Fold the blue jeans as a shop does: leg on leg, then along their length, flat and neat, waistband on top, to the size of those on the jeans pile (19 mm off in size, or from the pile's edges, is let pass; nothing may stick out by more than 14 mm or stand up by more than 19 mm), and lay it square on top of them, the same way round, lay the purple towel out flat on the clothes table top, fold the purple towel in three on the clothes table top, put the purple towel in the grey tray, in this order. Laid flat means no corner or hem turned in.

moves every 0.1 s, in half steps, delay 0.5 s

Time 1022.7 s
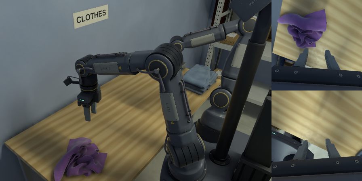C534 R550664509496600498507503600047e625578506 L460660441499600497529503596045e526577408

R426514426499500503500 L454504459500488500500
R428516425 L457504461500488500500
R428516425500500504500 L460504462498490501500
R428518427 L461504464498490501500
R431518427 L465504466498490501500
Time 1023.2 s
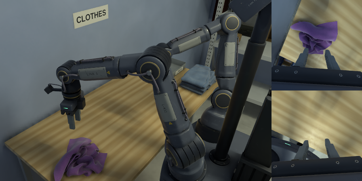C534 R532666492494600497508503600044e605579513 L446660430500600496519504598045e519580410

R435518430499500503500e417530471 L467504467500490500500
R437518434 L468502469501492502500
R441518438 L472502472499492503500
R446520443499500503500 L474502475498494501500
R452518446498500505500 L477502478500494500500
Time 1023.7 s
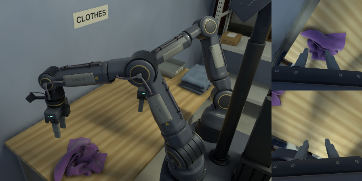C534 R512671472492600497509504600044e580584509 L434662419500600495508505600045e510585411

R456518453 L482502482500494500500
R460518458499502503500 L489500488
R467518463
R472518467499500503500
R475516473
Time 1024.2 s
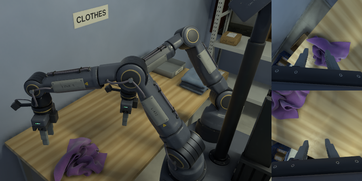C534 R495676454492600497509504600044e561592498 L425663411500600495500505600045e503590411

R476516476
R481518476
R483518480
R483518480
R485516483
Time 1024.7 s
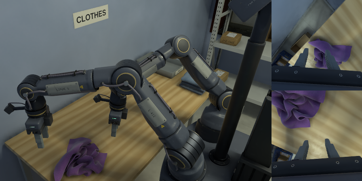C534 R484681443490599496509505599044e551599489 L422664408501600495498505600045e500592411

R487516484
R491516487
R491514487
R492514488
R494512492
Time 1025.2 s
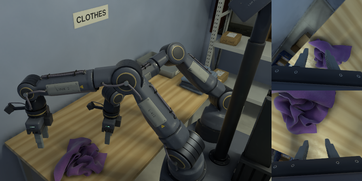C534 R478686436490599496509505599044e545605483 L422664408500600495498505600045e500592411

R496514493
R497510495
R499506498
hold
hold
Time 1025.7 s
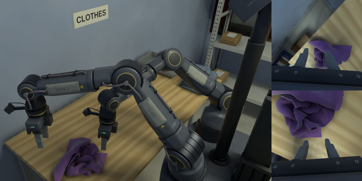C534 R475691433489599496509505599044e542610479 L422664408500600495498505600045e500592411

hold
hold
hold
R505498502 L506496504
hold
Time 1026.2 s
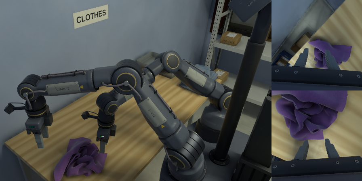C534 R474694431489599496509505599044e541612477 L422664408500600495498505600045e500592411

R504498503
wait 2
R502508499
R500520500
R500530500
R500534500
R503536501e488522502
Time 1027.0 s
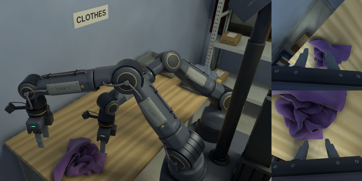C534 R474694432489599496509505599044e541611478 L423663409500600495498505600045e500592411

R503538501
R503532501
R502524499
R503514501
R503504501
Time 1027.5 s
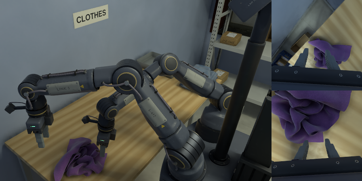C534 R473701432489599496509505599044e539614477 L423663409500600495498505600045e500592411

hold
hold
hold
R502502499
R502504499
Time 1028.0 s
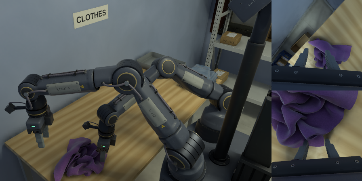C534 R473708432489599496509505599044e537618477 L423663409500600495498505600045e500592411

R502504499
R503504501
R503504501
hold
R503504501
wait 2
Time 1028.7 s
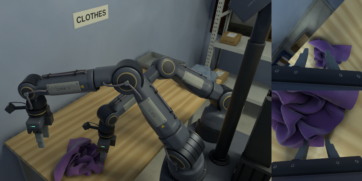C534 R473708432489599496509505599044e537618477 L423663409500600495498505600045e500592411

R503504501502500499497
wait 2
R504504498
R503504496501502502497
R503504496
R503504496498500501497
R502504495
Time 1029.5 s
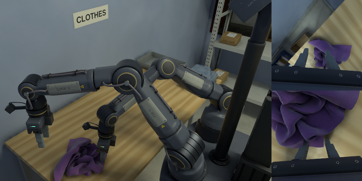C534 R473708432490599496509505599044e537619477 L423663409500600495498505600045e500592411

R503504496497500499497
R504504494
R503504496498498501497
R504504494498498501500
R503504496497500499497
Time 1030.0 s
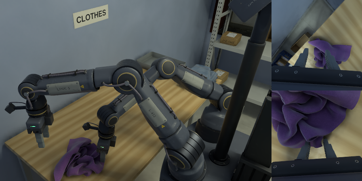C534 R473708431489599495510506599035e537618477 L423663409500600495498505600045e500592411

R502504495496500500500
R502504495496500502497
R502504495496500502500
R504504494496500500497
hold
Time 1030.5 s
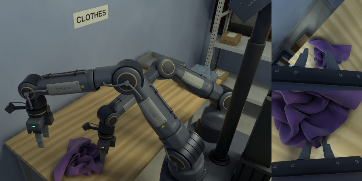C534 R473708430489599493509508599029e537619477 L423663409500600495498505600045e500592411

R504502498498500501497
hold
R504502498500500500497
hold
R504502500500500500497
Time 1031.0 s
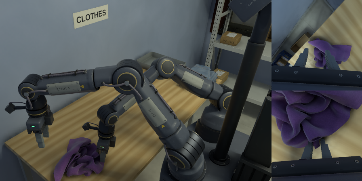C534 R473708429488599490509511599020e537619478 L423663409500600495498505600045e500592411

hold
R503502501500500500497
hold
R504504503502500499497
hold
